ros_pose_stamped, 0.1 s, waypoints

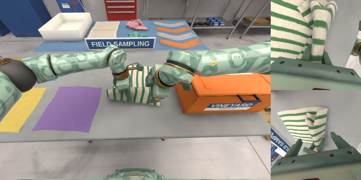R 449 -60 114, 39 24 -89, -92 0 -40, 98. L 472 27 33, -16 -25 -95, -99 -1 17, 30. Base. Head 0 52. Camera 161 0 471, 62 0 -78, 0 -100 0
right_pose: {position: {x: 0.4486, y: -0.0597, z: 0.1139}, orientation: {x: -0.704, y: 0.671, z: -0.060, w: 0.226}}
right_gripper: {position: 0.0983}
left_pose: {position: {x: 0.4719, y: 0.0268, z: 0.0330}, orientation: {x: 0.710, y: -0.688, z: 0.029, w: 0.147}}
left_gripper: {position: 0.0305}
base: {forward: 0.0000, left: 0.0000, turn_left: 0.000}
head: {pan: 0.000, tilt: 0.900}

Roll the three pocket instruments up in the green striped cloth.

right_pose: {position: {x: 0.4460, y: -0.0564, z: 0.1106}, orientation: {x: -0.703, y: 0.666, z: -0.075, w: 0.240}}
left_pose: {position: {x: 0.4706, y: 0.0269, z: 0.0362}, orientation: {x: 0.711, y: -0.675, z: -0.023, w: 0.197}}
left_gripper: {position: 0.0249}
base: {forward: 0.0003, left: 0.0000, turn_left: 0.000}
head: {pan: 0.008, tilt: 0.899}
